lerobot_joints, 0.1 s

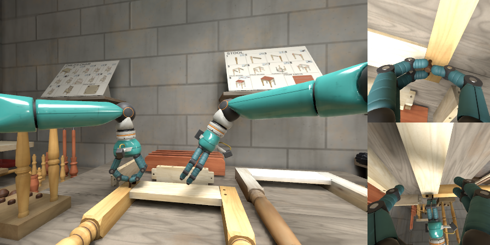R joints 107 28 -70 54 107 -65 -142, 622 95 797, -4 54 -84, -100 -7 0, 97, tips 0 -58 145, 12 56 147, -12 57 147. L joints 80 62 -44 82 76 -90 -40, 596 296 753, 5 -6 -100, -28 96 -7, 4, tips 0 13 129, 12 -9 131, -12 -8 130. Torso joints 364. Base. Head 12 0. Camera 181 19 958, 98 21 -1, 21 -98 0
{"right_j1.pos": 107.1, "right_j2.pos": 27.9, "right_j3.pos": -70.1, "right_j4.pos": 53.9, "right_j5.pos": 106.7, "right_j6.pos": -64.6, "right_j7.pos": -142.1, "right_grip.pos": 77, "right_thumb_x.pos": 0.0, "right_thumb_y.pos": -58.2, "right_thumb_z.pos": 145.3, "right_index_x.pos": 11.5, "right_index_y.pos": 56.2, "right_index_z.pos": 147.0, "right_middle_x.pos": -11.5, "right_middle_y.pos": 56.7, "right_middle_z.pos": 146.9, "left_j1.pos": 79.6, "left_j2.pos": 62.3, "left_j3.pos": -44.2, "left_j4.pos": 82.0, "left_j5.pos": 76.1, "left_j6.pos": -89.5, "left_j7.pos": -40.4, "left_grip.pos": 3, "left_thumb_x.pos": 0.0, "left_thumb_y.pos": 13.0, "left_thumb_z.pos": 129.1, "left_index_x.pos": 11.5, "left_index_y.pos": -8.8, "left_index_z.pos": 130.7, "left_middle_x.pos": -11.5, "left_middle_y.pos": -8.3, "left_middle_z.pos": 130.4, "t1.pos": 364.4, "forward.pos": 0.0, "left.pos": 0.0, "turn_left.pos": 0.0, "pan.pos": 12.1, "tilt.pos": 0.4}

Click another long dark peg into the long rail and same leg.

{"right_j1.pos": 107.1, "right_j2.pos": 27.9, "right_j3.pos": -70.0, "right_j4.pos": 53.9, "right_j5.pos": 106.7, "right_j6.pos": -64.6, "right_j7.pos": -142.1, "right_grip.pos": 78, "right_thumb_x.pos": 0.0, "right_thumb_y.pos": -58.6, "right_thumb_z.pos": 145.2, "right_index_x.pos": 11.5, "right_index_y.pos": 56.5, "right_index_z.pos": 147.0, "right_middle_x.pos": -11.5, "right_middle_y.pos": 57.1, "right_middle_z.pos": 146.9, "left_j1.pos": 79.3, "left_j2.pos": 62.3, "left_j3.pos": -44.2, "left_j4.pos": 82.2, "left_j5.pos": 76.0, "left_j6.pos": -89.3, "left_j7.pos": -40.3, "left_grip.pos": 0, "left_thumb_x.pos": 0.0, "left_thumb_y.pos": 9.5, "left_thumb_z.pos": 127.3, "left_index_x.pos": 11.5, "left_index_y.pos": -5.7, "left_index_z.pos": 128.7, "left_middle_x.pos": -11.5, "left_middle_y.pos": -4.8, "left_middle_z.pos": 127.8, "t1.pos": 364.4, "forward.pos": 0.0, "left.pos": 0.0, "turn_left.pos": 0.0, "pan.pos": 12.1, "tilt.pos": 0.4}
